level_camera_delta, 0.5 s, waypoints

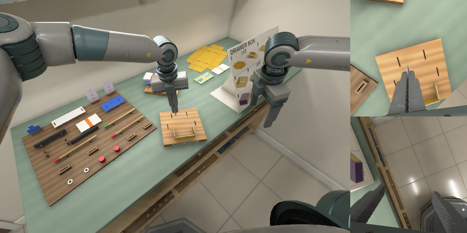R 325 451 404, 21 98 3, 16 0 -99, 100. L -2 487 461, 13 99 1, 99 -13 5, 2. Base. Camera 576, 0 76 65, 100 0 0

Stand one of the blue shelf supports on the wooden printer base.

R500500500499500499500 L552531531501487497498 B500500500
